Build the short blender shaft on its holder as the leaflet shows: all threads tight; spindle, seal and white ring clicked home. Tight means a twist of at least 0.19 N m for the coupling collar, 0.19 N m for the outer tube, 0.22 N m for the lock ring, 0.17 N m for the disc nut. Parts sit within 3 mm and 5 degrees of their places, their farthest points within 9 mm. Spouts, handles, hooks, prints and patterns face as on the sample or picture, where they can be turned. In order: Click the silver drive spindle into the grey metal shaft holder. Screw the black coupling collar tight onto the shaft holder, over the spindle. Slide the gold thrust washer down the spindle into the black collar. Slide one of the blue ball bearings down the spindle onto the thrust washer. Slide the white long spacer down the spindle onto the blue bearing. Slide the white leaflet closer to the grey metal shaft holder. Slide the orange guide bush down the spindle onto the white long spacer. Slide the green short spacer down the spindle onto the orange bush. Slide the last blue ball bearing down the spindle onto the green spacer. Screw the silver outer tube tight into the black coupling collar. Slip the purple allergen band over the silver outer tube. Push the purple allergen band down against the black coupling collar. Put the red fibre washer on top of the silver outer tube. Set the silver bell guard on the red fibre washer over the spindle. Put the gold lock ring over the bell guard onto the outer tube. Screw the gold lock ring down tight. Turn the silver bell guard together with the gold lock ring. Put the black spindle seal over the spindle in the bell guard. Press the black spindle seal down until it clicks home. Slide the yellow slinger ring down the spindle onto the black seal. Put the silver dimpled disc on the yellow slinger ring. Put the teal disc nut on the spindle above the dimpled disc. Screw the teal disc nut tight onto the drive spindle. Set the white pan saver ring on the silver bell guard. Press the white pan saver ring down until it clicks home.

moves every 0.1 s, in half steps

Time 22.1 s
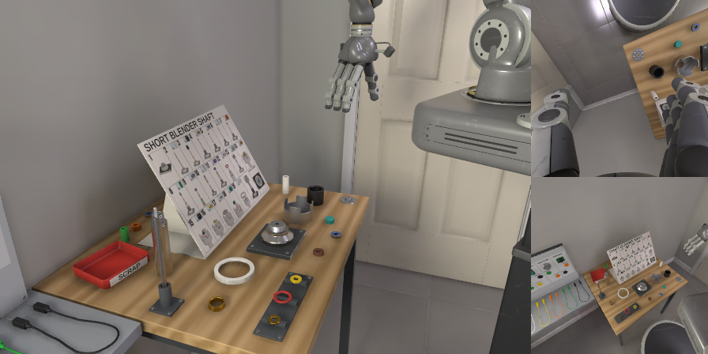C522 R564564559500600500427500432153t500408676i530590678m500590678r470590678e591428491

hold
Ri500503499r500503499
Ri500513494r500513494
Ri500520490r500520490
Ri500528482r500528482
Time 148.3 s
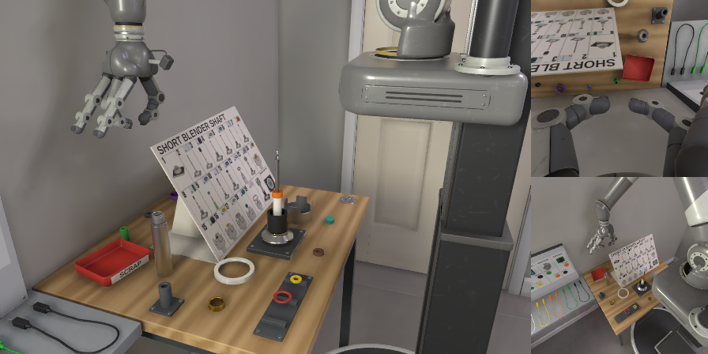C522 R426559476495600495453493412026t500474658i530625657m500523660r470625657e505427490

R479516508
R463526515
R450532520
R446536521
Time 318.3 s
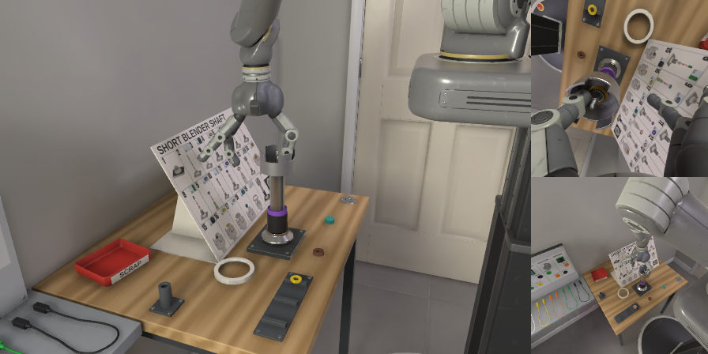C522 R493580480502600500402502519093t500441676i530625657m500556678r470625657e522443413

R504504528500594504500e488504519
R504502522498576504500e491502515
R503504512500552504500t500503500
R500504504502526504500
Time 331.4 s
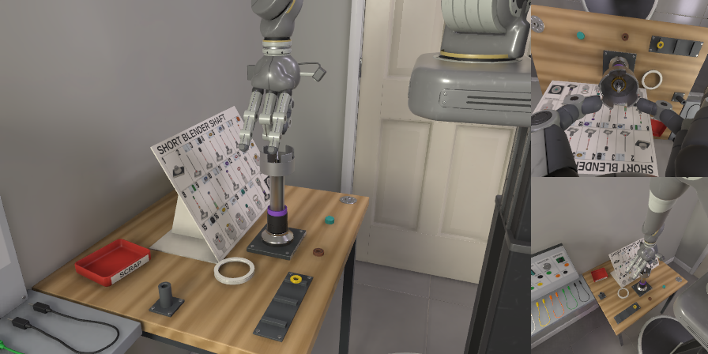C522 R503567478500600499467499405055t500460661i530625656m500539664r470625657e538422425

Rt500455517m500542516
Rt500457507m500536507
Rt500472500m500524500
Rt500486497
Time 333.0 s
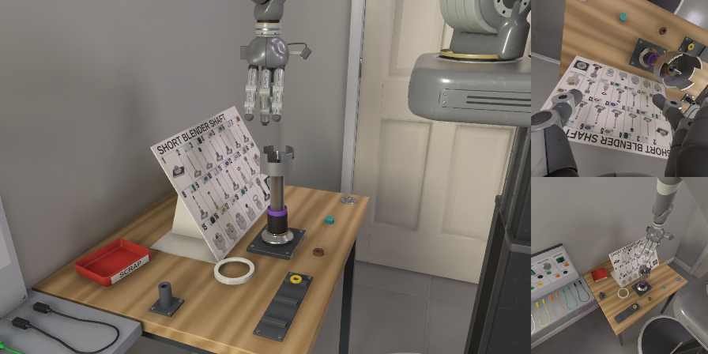C522 R498559513498600498493497400113t500428676i530625656m500564678r470625657e528425446

R485482584500484502500t500508499m500488500
R488484573500492502500t500508499m500488500
R494488551500496500500t500509500m500488500
R496494528t500509500m500488500
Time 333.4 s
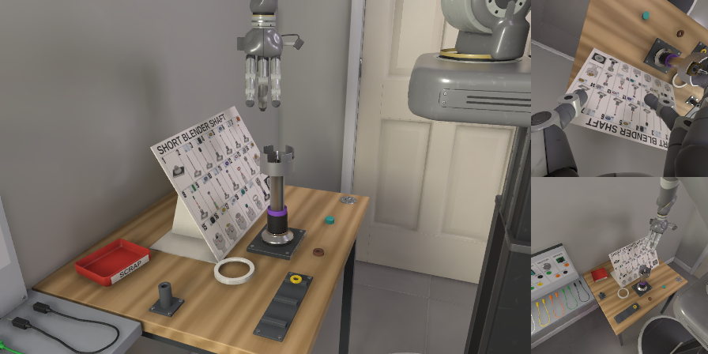C522 R495556529498600496501497400090t500436676i530625656m500550678r470625657e525429456

R497496512t500509500m500488500
Rt500509500m500488500
Rt500509500m500488500
Rt500511500m500488500
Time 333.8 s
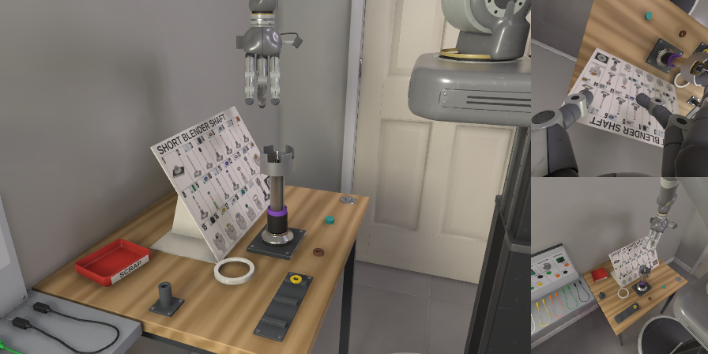C522 R495555531498600497501497400067t500446676i530625656m500536678r470625657e525429457

Rt500512500m500489500
Rt500512500m500495500
Rt500512500m500496500
Rt500512500
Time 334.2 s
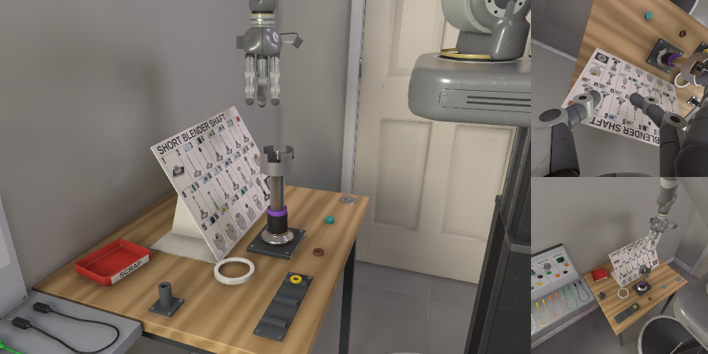C522 R495555531498600497501497400045t500459676i530625656m500527678r470625657e525429457

Rt500512500m500498500
Rt500502499i500499501m500496499
Rt500513496i500495504m500479492r500495504
Rt500505500i500499500m500500501r500499500
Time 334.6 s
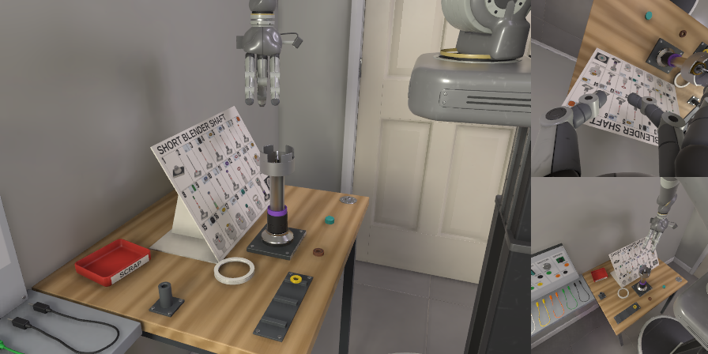C522 R495555530498600497501497400029t500468675i530624658m500520676r470624657e525429457

Rt500503501i500501499m500505502
Rt500501502r500503498
Rm500505501r500501499
Rr500501500
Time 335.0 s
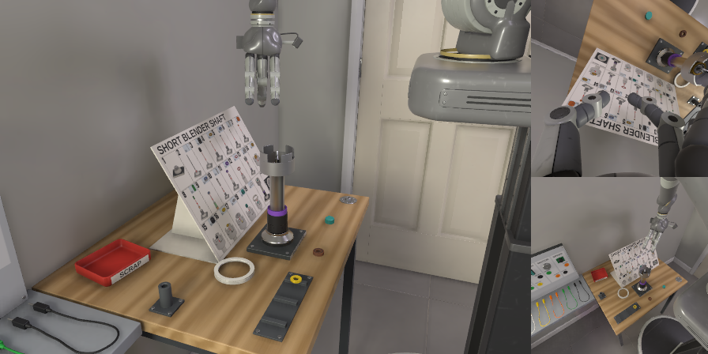C522 R495555530498600497501497400028t500473676i530625656m500524678r470625656e525429457

hold
hold
B503500500
B513500500
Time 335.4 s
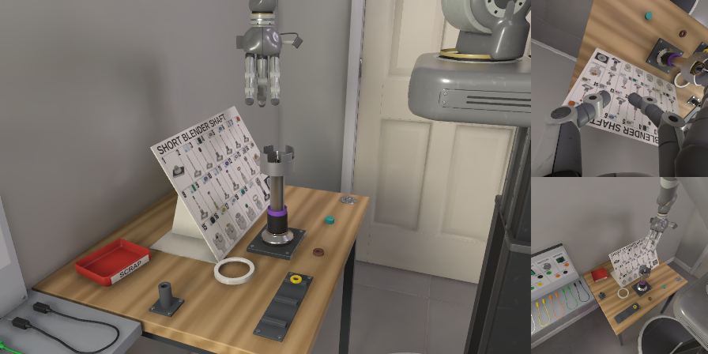C522 R495555531497600497501497400028t500473676i530625656m500524678r470625657e524429457

B528500500
B542500500
B550500500
B552500500
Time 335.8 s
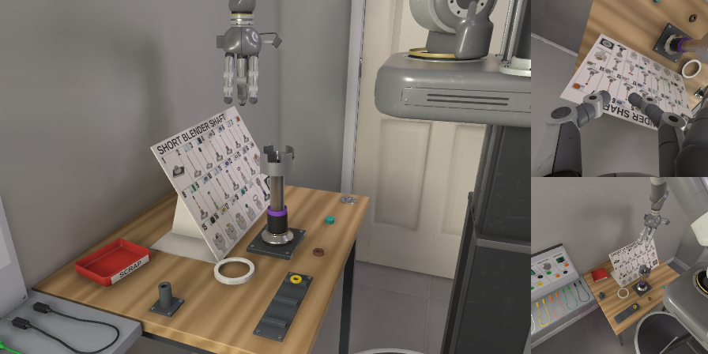C522 R479555537497600497501497400028t500473676i530625656m500524678r470624657e509429463

B546500500
B535500500
B519500499
hold
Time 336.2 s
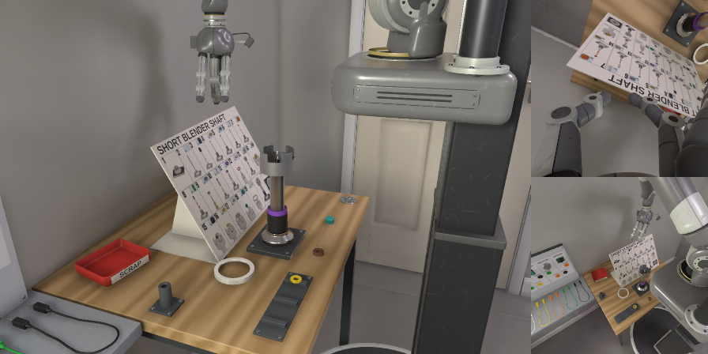C522 R463556543498600497501497400028t500473676i530625656m500524678r470624657e494429469

hold
hold
hold
hold
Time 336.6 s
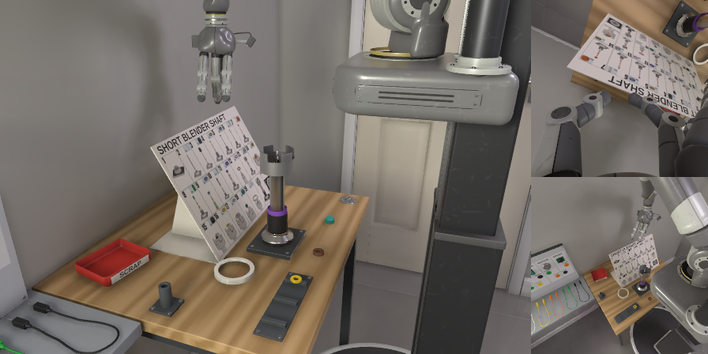C522 R465555542498600497501497400028t500473676i530625656m500524678r470624657e494429469

hold
hold
R499500508
R496502520500496500500
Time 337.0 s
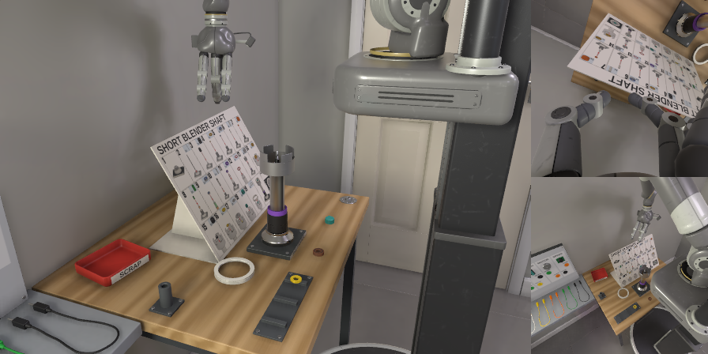C522 R464555543498600497501497400028t500473676i530625656m500524678r470624657e494429469

R495504539498492500500
R495504553498490502500
R493504559500490502500
R493506555500490500500
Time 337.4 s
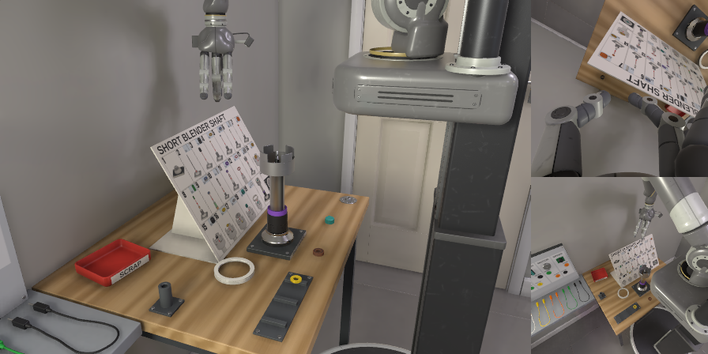C522 R463556553497600496508496400028t500473676i530625656m500524678r470624657e491433477

R495504541500492500500
R498502526500496502500
R499500512
hold
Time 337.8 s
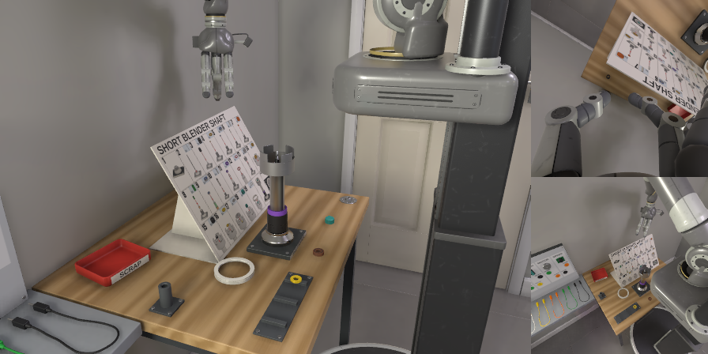C522 R462557560497600495512496401028t500473676i530625656m500524678r470624657e490436483

hold
R490506503
R481516508
R465530513
